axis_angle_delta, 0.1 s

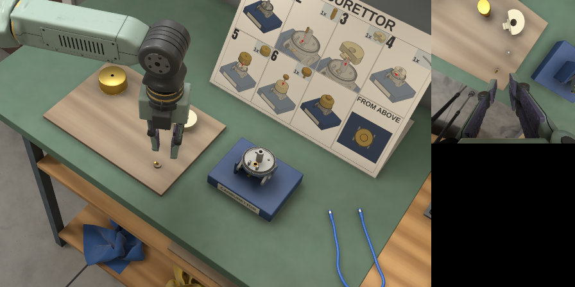R 587 -254 97, 0 0 -100, 19 -98 0, 24. Base. Camera -55 -486 1014, 59 12 -80, 29 -96 6

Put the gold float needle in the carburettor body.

position: 0.0 0.5 -0.9; rotation: 0.00 0.00 1.00 16.0
base: 0.0 0.0 0.0
